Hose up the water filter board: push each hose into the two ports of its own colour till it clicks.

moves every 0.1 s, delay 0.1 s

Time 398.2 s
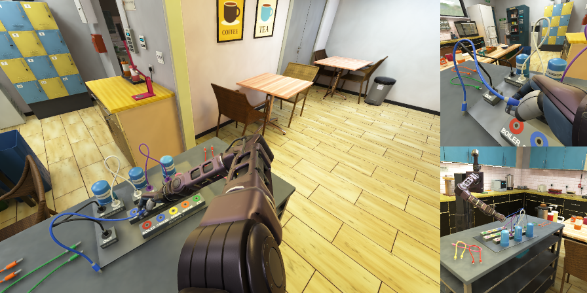C537 R433645336455572447423500564000t513535604i515542604m506538552r492536547l482535543e524577340 E422537

R524511471506494495500i504478487
R523518476506494495500
R521525481506494495500t505520490i504481489
R517531486506494496500t505518492i503483491
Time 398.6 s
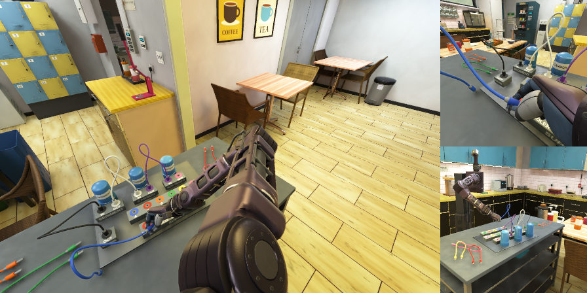C537 R445653324466580451418500557000t513536603i515542604m506538552r492536547l482535543e526572341 E422537

R512533490506494496500t505515494i503486493
R506531493506495496500t505518492i503484492
R503525496505496497500t506521490i504482490
R501517497503497498500t506524488i505480488
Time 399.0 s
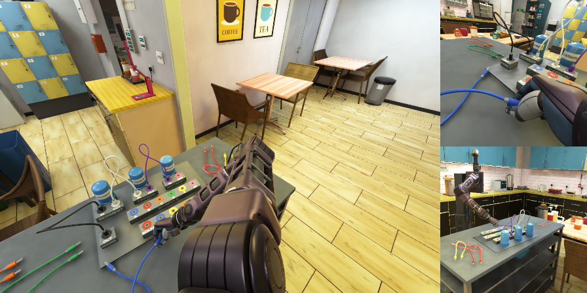C537 R448665321472585455414499551000t513535604i514542604m506538552r492536547l482535543e525579340 E422537

R500511498502498498500t505521490i504481490
R499505499t504517493i503485493
hold
hold
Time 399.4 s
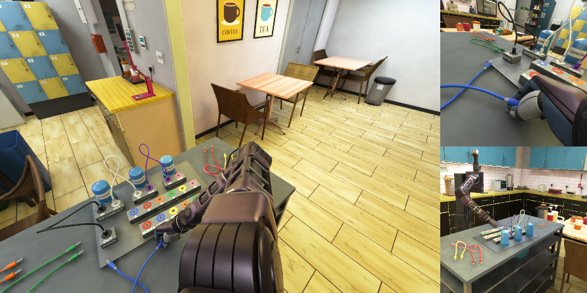C537 R449669321475586456413500549000t513535604i514543604m506538552r492536547l482535543e524582339 E422537

Ri503484492
hold
R500500499t502509497i501492497
R500501499t500499500i499500500
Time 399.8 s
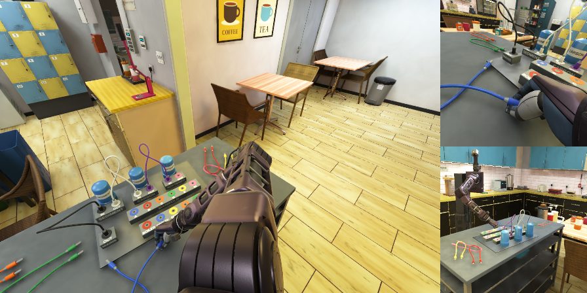C537 R449669321475586456413500549000t513535604i515543604m506538552r492536547l482535543e523582339 E422537

R499502499t500498500i499502500
Rt500496500i499504500
Rt500490500i499511500m500500502r500500501l500500501
Rt500476500i499523501m500497504r500499504l501498502
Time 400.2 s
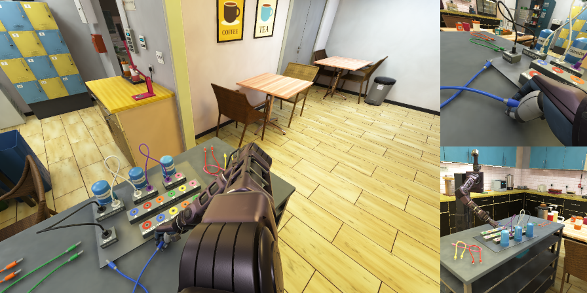C537 R449669321475586456413500549000t513532604i514546604m506538552r492536547l482535543e524583339 E422537

Rm500500505r500499503l500499503
Rt500482499m499499506r500498505l501498504
R500494499t500503500i500496500m499500505r500500503l500499505
R500485499t500509500m499500505r500500503
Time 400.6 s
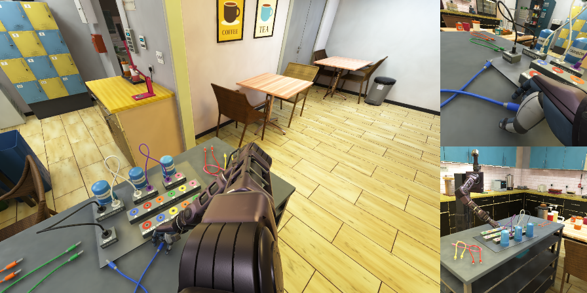C537 R449669321475586456413500549030t513509604i513567605m505537559r492534552l482533547e524583339 E422537

R499478499m500500503r500500502
R499476499e496476507
R499477499r500500501e496476506
R499477499r500500501e488469508
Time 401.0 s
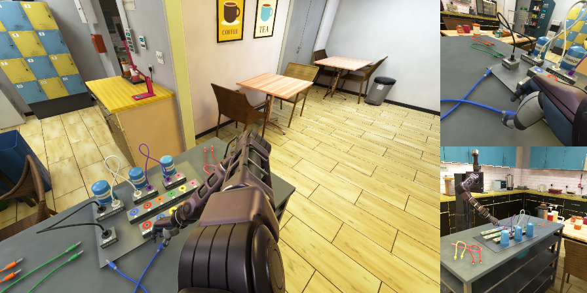C537 R449659321475587456413500549016t513519604i513560606m505536562r492534554l482533550e522572342 E422537

R499481498e484473507
R498491498
hold
hold
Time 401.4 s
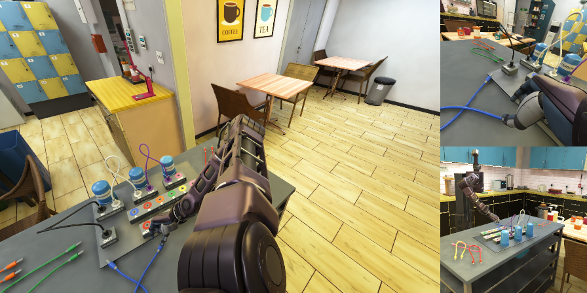C537 R449654321475587456413500549016t513519604i513560606m505536562r492534555l482533550e518564344 E422537

hold
R505499501501500500500
R511498503e484481502
R520495504500500500500e477473502
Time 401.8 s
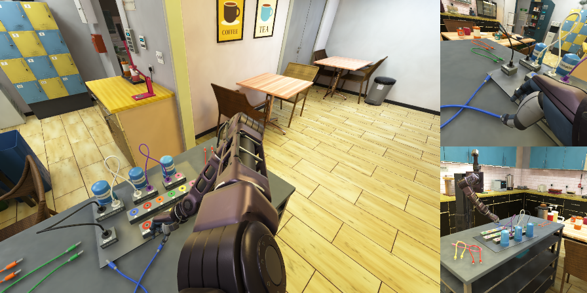C537 R450654322475587457413500549016t513519604i513560606m505536562r492534555l482533550e517563344 E422537

R525493506e477474501
R526493507e485478500
R522494506
R513496503
